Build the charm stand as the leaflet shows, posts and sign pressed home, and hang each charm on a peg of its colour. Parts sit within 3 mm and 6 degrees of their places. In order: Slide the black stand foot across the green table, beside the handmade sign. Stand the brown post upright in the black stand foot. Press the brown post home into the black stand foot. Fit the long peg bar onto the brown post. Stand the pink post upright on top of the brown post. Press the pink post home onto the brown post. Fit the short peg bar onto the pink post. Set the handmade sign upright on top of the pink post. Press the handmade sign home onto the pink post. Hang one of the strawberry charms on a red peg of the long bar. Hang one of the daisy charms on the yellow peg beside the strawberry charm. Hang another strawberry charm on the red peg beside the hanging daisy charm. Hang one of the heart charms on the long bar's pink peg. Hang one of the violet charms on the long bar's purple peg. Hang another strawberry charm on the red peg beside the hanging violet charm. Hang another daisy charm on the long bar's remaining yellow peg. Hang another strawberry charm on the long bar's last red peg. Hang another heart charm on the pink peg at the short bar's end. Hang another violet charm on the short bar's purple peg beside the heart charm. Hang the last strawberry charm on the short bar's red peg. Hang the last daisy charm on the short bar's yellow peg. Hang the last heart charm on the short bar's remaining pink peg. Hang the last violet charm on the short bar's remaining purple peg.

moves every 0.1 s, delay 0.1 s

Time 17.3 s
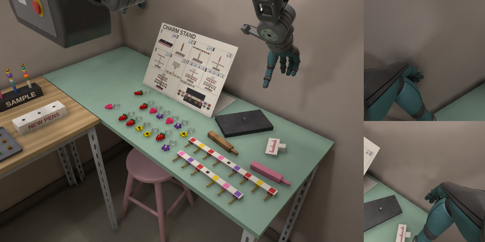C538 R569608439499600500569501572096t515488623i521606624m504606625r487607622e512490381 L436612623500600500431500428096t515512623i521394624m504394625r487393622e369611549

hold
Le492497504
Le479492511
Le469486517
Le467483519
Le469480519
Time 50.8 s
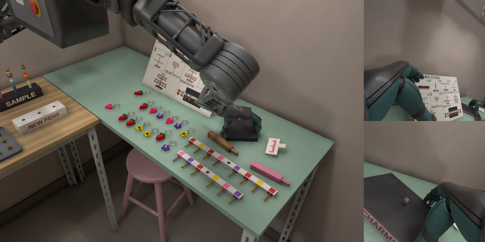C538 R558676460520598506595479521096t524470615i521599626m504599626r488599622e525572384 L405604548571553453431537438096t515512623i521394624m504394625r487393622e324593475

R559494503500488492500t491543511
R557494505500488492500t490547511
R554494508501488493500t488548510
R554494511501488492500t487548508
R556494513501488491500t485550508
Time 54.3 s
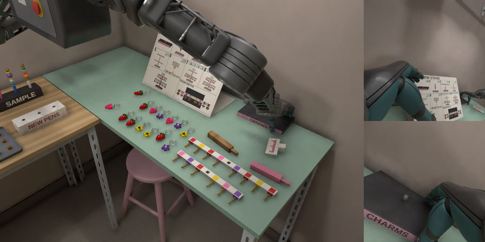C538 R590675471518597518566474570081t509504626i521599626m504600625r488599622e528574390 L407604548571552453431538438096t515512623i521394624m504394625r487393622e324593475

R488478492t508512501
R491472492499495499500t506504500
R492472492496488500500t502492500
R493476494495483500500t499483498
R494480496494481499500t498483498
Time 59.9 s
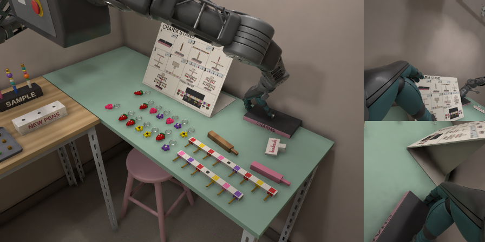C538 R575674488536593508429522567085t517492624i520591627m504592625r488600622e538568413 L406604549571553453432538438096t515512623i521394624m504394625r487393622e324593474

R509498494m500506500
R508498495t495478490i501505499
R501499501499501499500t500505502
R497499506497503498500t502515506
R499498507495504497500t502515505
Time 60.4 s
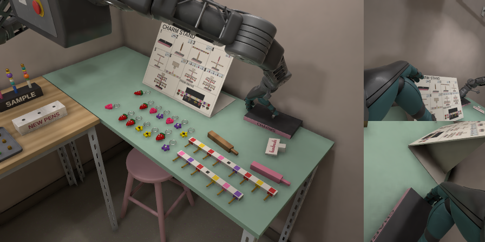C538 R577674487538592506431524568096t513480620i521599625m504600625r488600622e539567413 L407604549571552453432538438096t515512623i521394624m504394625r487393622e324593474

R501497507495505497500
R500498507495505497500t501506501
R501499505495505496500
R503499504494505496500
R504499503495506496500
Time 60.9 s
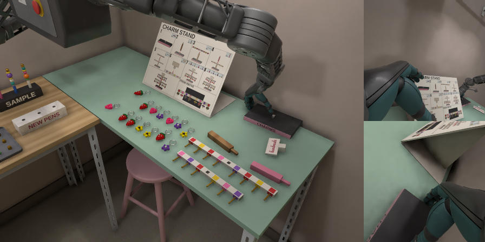C538 R578673490544590494439535571090t515494624i521599625m504599625r488600622e540564418 L407604549571552453432538437096t515512623i521394624m504394625r487393622e324593474

R506500499496505497500
R510500490
R514500483
R518501477499501499500
R521501472498501499500m500494501r500494501
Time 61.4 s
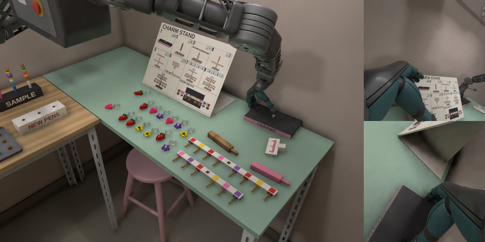C538 R581672489546588489443539572096t515495624i521604624m504606624r488606620e541563418 L406604549571553454432538437096t515512623i521394624m504394625r487393622e324593474

R525501467i499492502m500489501r500490502
R528502463i499487503m500484502r500485503
R530502460i500482505m500479503
R530502460i500478506m501474504r501477505
Ri501474507m501469504r502475506
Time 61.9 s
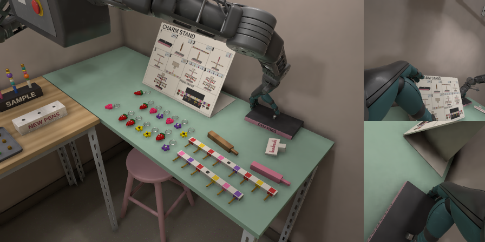C538 R584672485544589492441535572096t515494624i520615620m503617621r485613617e540564414 L405603550571553454432538438096t515512623i521394624m504394625r487393622e324592474

Ri501470508m501465504r503475505
Ri501467508m501463503r503473505
Ri500467506m501462501r503474504
Ri500467505m501463499r504475504
Ri500468504m501464498r504476503
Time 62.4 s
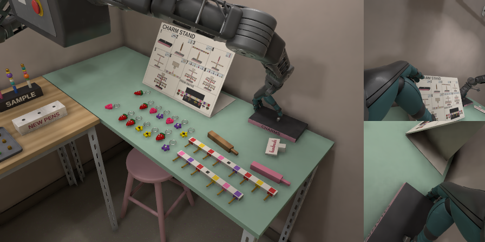C538 R585672483544589493441535573096t515495624i521605624m504607625r486602620e540564413 L406603550571553454432538438096t515512623i521394624m504394625r487393622e324593474

R520502470i499470503m501465497
Ri499472502m500467496r504481502
hold
Rr504486502
Rm500473496r504488501
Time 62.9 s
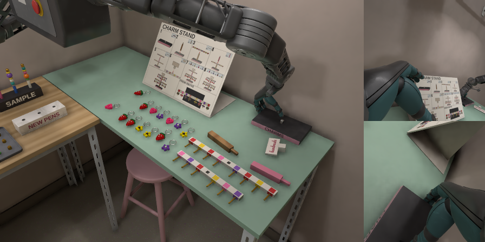C538 R586672482545589492441536572086t515495624i522595626m504596625r487593622e540564413 L406603550571553454432538438096t515512623i521394624m504394625r487393622e324593474

Ri499479500m500475496r504490501
Ri499481501m500476497r504492501
Ri499483500m500478497r504494501
Rr505496501
Ri498485501m499480498r505498501
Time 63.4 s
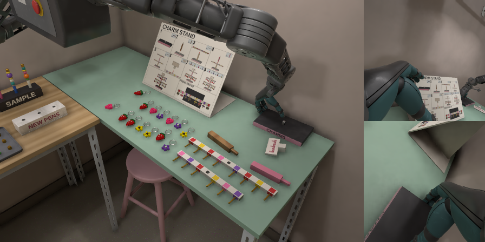C538 R587672481545589491442537573084t516495624i522594626m505594625r487592623e540564413 L406603550571553454432538438096t515512623i521394624m504394625r487393622e324593474

Ri498486501m499481498r505499500
Ri498487501m499482498r505501500
Ri498488501r505502500
Ri498489501m499483499r505504500
Ri498490501m499484499r505505500
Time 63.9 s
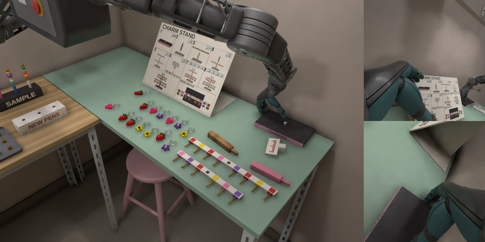C538 R588672479545589490442538573085t516495624i521594626m505595625r488592623e540564413 L406604549571553454432538438096t515512623i521394624m504394625r487393622e324593474

Ri498491501m499485499r505507499
Ri498492501m499485499r505508499
Ri498492501m499486499r504509499
Ri500494501m500487500r500504499
Rm500488500r499501499
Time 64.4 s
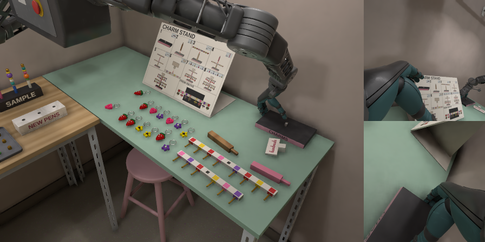C538 R589672478545588489443538572085t515495624i519595626m503595625r491600622e540564413 L406604549571553454432538438096t515512623i521394624m504394625r487393622e324593474

Ri500495501m500489500r498500499
Ri501496501r498500500
Ri501497500m501490500r498500500
Ri501497500m501491500
Ri501498500m501492500
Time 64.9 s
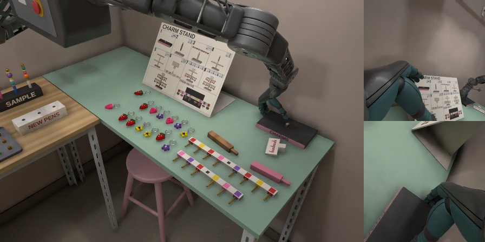C538 R589672477546588488443539572086t515495624i520595626m503595625r488600621e540564413 L406604549571552454432538438096t515512623i521394624m504394625r487393622e324593474

Ri501499501m501492501
Ri501500501m502493501
Rm502494501
Ri501500500
Rm501494500
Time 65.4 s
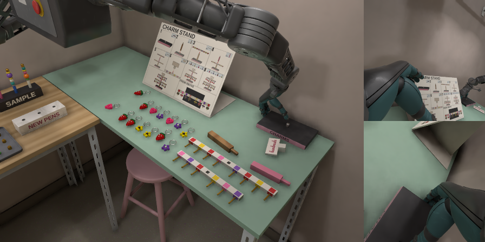C538 R590672477546588488443539572087t515495624i521597626m504597626r487600621e540564413 L407604549571552453432538438096t515512623i521394624m504394625r487393622e324593474

Ri500500499m501495500
Ri500501499
Rm501496500
Ri500501500m501496501
Ri500501500m501497501
hold
R499498499m501497501
R495492505
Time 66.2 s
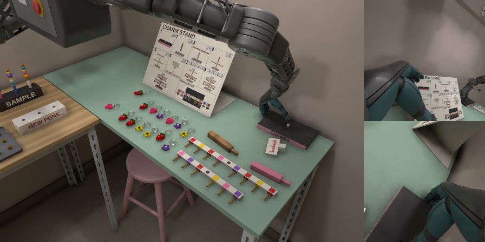C538 R590672476546588487444540572089t515495624i522599625m504598626r487600621e540564413 L407604549571552453432538437096t515512623i521394624m504394625r487393622e324593474

R494484507m501498500
R496476506m500501499
R498478503m499504499e503485493
hold
hold
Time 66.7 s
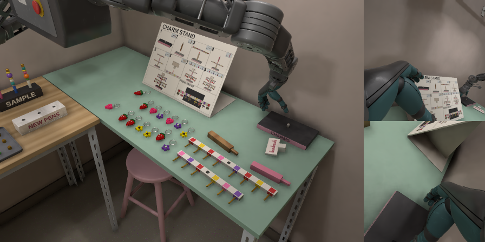C538 R588663478547588487444541572089t515495624i522599625m505598625r487600621e541558410 L407604548571552453432538437096t515512623i521394624m504394625r487393622e324593474

hold
R500500500
hold
Rt500499500i500502500m500501500r500499500
Rt500497500i501504500m500503500r500482499
Rt500495499i502505499m501505500r501453483
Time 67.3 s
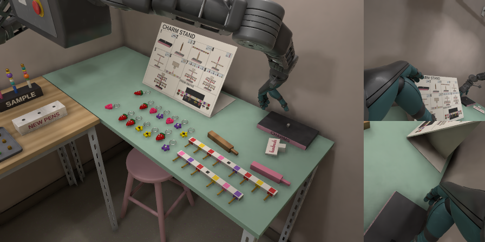C538 R588663479546588487444541572093t515493624i522602625m504600625r487594622e541558410 L407604549571552453432538437096t515512623i521394624m504394625r487393622e324593474

Rt500495499i502504499m502506500r502446459
Rr502465449
hold
hold
Rr500500496
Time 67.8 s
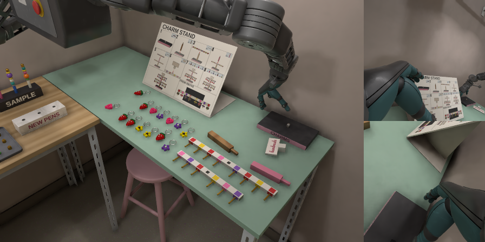C538 R588663479546588487444541572096t515488623i524605625m506606625r490540568e541558410 L407604549571552453432538437096t515512623i521394624m504394625r487393622e324593474

hold
hold
R495494495t500506501i500496501m500496500
R489487489t500517501i500488501m500488500
R484478481i500489500m500488500
R480474478t500512500i500492499m500488500
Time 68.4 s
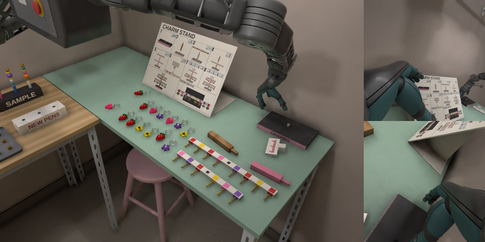C538 R585659475547588487444541572077t516502624i523593626m506595625r490540566e540554404 L407604549571552453432538437096t515512623i521394624m504394625r487393622e324593474

R478472476t499514500i500492499m500488500
R478473477t499513500i500489500m500488500
R482478481t500507500i500488500m500488500
R487484487t500503500i500494500m500495500
R494491494t500502500i500495500m500495500
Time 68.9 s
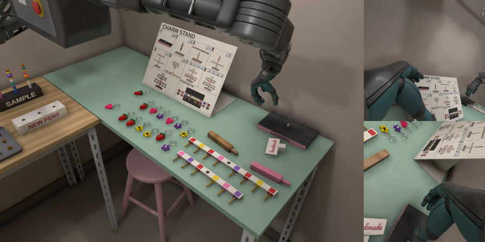C538 R575647464547587487444541572047t515516624i523579625m506578625r490540566e535547387 L407604549571552453432538437096t515512623i521394624m504394625r487393622e324593474

Rt500503500i500498500
R500500500t501517497i499491499m500491498r500501498
Rt501506499i500496499m500497499r500500499
Rt500496500i501500500m500501500r501500500
Rm500504501 B500500495
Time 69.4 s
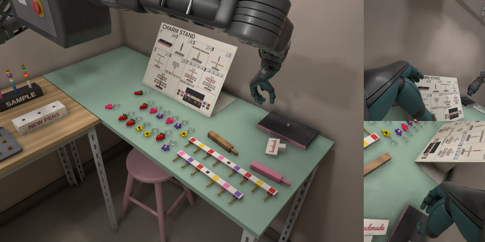C538 R574646464546588487444541572034t515524623i523573625m506573624r490540565e535547387 L407604549571552453432538437096t515512623i521394624m504394625r487393622e324593474

Ri500502501r500500501 B500500482
B500500463
B500500446
B500500437
B500500437
